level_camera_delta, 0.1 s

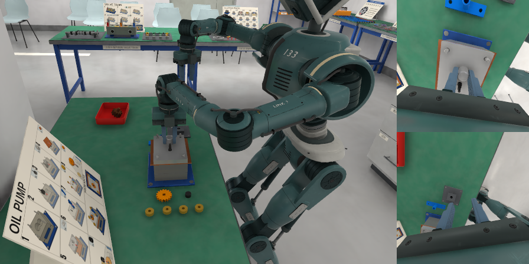R -32 416 1116, 0 100 0, 79 0 61, 40. L -79 525 795, 0 100 0, 99 0 13, 23. Base. Camera 638, 2 52 85, 100 -4 0

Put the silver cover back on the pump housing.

R500500500 L500502500500500500510 B500500500
